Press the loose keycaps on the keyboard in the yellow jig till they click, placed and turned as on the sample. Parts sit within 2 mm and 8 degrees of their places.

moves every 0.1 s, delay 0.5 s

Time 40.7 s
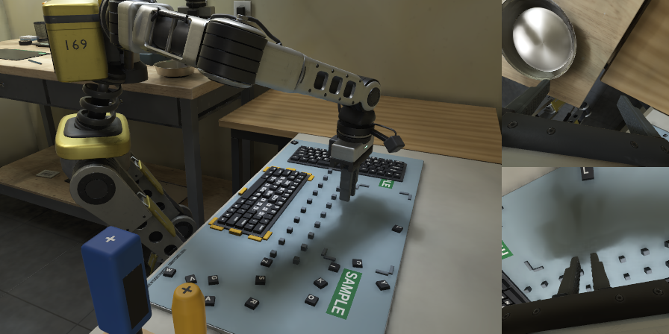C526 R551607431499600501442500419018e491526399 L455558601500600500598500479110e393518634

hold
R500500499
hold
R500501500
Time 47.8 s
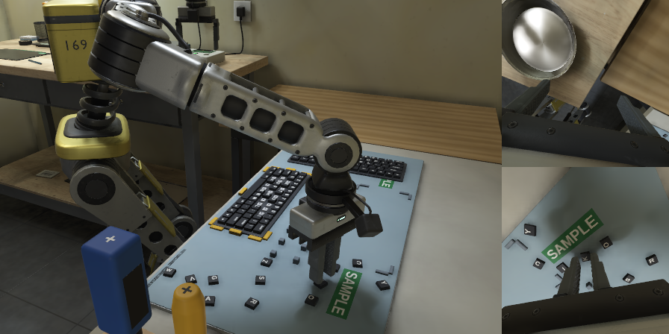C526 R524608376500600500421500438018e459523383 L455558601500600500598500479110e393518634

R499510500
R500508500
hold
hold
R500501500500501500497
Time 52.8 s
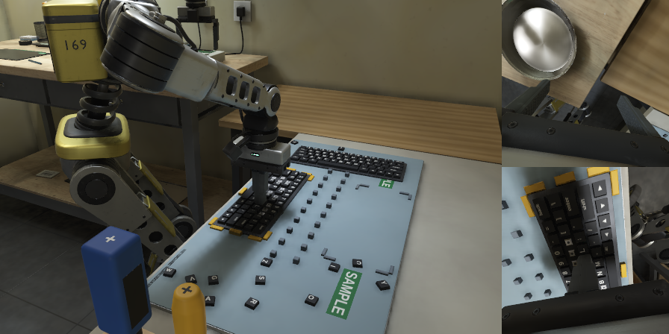C526 R502609436500600500410500544000e463524384 L455558601500600500598500479110e393518634

R533499461500493500500
R535500458500493500500
R535500458500493500500
R536500458500493500500
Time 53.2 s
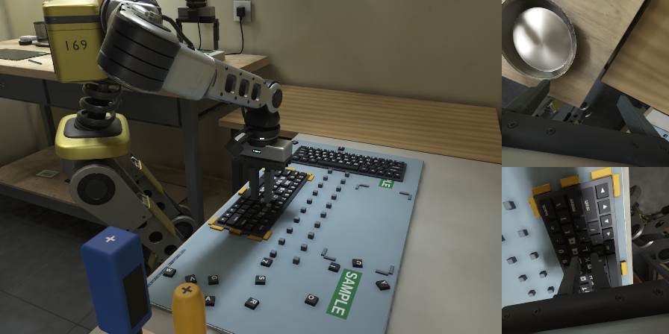C526 R506606431500600500409500541018e460524383 L455558601500600500598500479110e393518634

R536500458500492500500
R535500458499492499500
R534501459499493499500
R529503466500494500500
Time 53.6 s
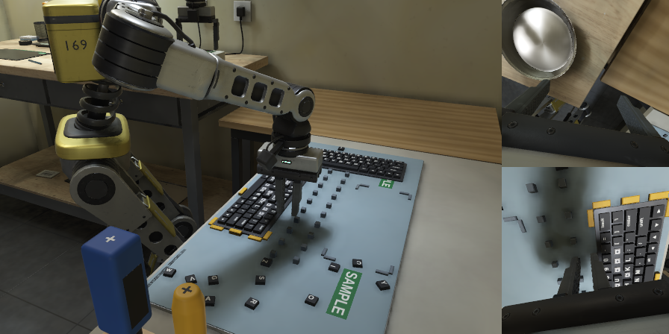C526 R520606414500600500405500532018e461523383 L455558601500600500598500479110e393518634

R521505475500495500500
R511504486
R504502495
hold
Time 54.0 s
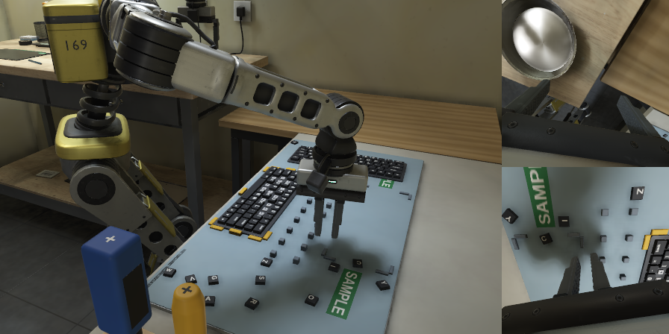C526 R534606397500600500402500522018e469525386 L455558601500600500598500479110e393518634

hold
R499505500
R499509499
R499510499
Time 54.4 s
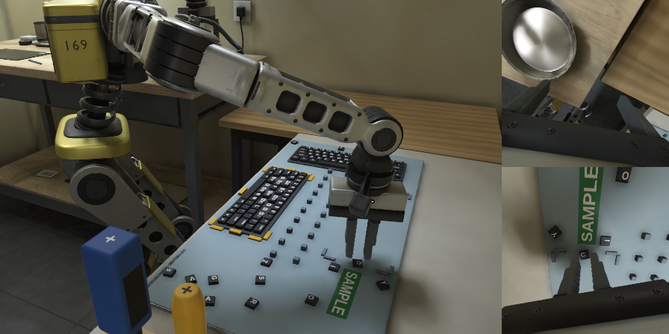C526 R541608388500600501401499516018e475526388 L455558601500600500598500479110e393518634

R500508500
hold
hold
R500500500500500500497
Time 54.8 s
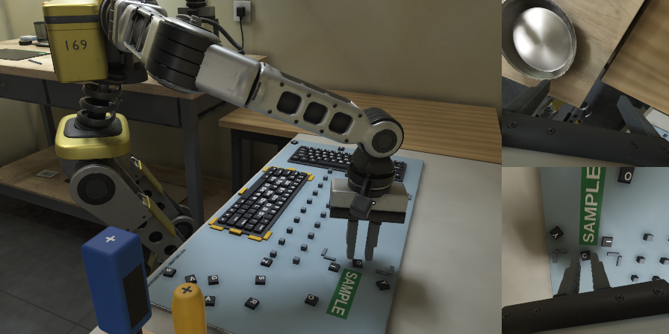C526 R541610388500600500401500516018e475526388 L455558601500600500598500479110e393518634

hold
hold
hold
hold
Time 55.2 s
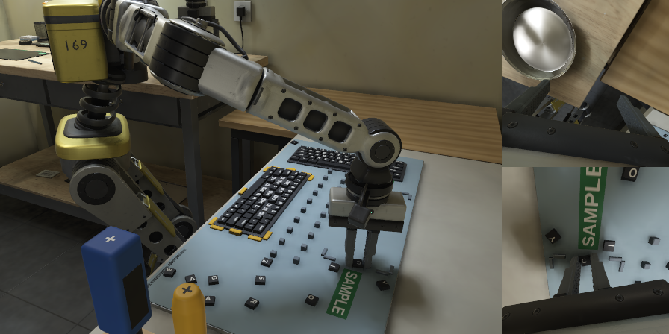C526 R541612388500600500401500517018e476527389 L455558601500600500598500479110e393518634

hold
R500492500
R498484502500499500500
R493485513500493500500
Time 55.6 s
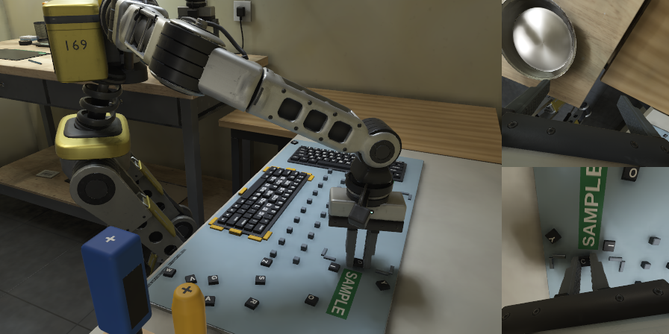C526 R541612388500600500401500517016e476527389 L455558601500600500598500479110e393518634

R487492526500486500500
R481497539500479500500
R476500547500475500500
R473501551500473500500
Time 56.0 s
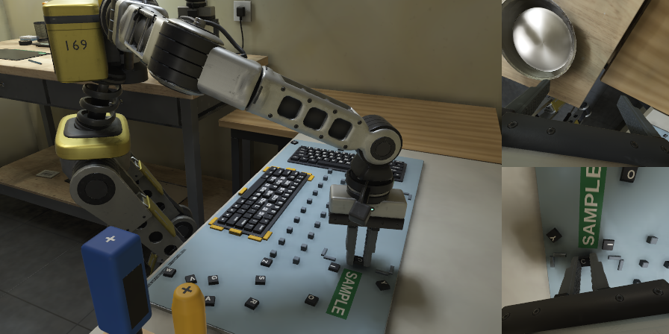C526 R541608389500600500401500515016e474526388 L455558601500600500598500479110e393518634

R473500551500473500500
R474500551500473501500
R474500552500473501500
R474500552501472500500
